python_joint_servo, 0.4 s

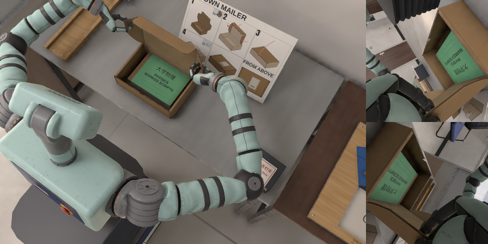R joints 62 59 -45 98 130 -54 -111, 575 -94 207, 72 52 -46, -64 76 -14, 0, tips 13 33 103, 17 43 103, 1 44 103. L joints 49 62 -24 88 -81 80 16, 578 221 207, 70 -55 -46, 67 73 16, 0, tips 14 -34 102, 18 -44 104, 3 -44 103. Torso joints 199. Base. Camera 51 -390 1318, 27 20 -94, 57 -82 -1
right.servo_j([1.088, 1.023, -0.777, 1.707, 2.269, -0.940, -1.929])
right.gripper.move(0.000)
right.move_thumb(0.013, 0.033, 0.103)
right.move_index(0.017, 0.043, 0.103)
right.move_middle(0.001, 0.044, 0.103)
left.servo_j([0.853, 1.080, -0.414, 1.536, -1.409, 1.396, 0.284])
left.gripper.move(0.000)
left.move_thumb(0.014, -0.034, 0.102)
left.move_index(0.018, -0.044, 0.104)
left.move_middle(0.003, -0.044, 0.103)
torso.move(0.199)
base.move(0.000, 0.000, 0.000)

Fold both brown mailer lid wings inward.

right.servo_j([1.174, 1.103, -0.975, 1.939, 1.682, -0.560, -1.278])
right.move_thumb(0.017, 0.062, 0.086)
right.move_index(0.016, 0.023, 0.091)
right.move_middle(0.004, 0.034, 0.098)
left.servo_j([0.711, 1.089, -0.329, 1.802, -1.543, 1.083, 0.831])
left.move_thumb(0.017, -0.062, 0.086)
left.move_index(0.016, -0.022, 0.091)
left.move_middle(0.004, -0.034, 0.098)
torso.move(0.200)
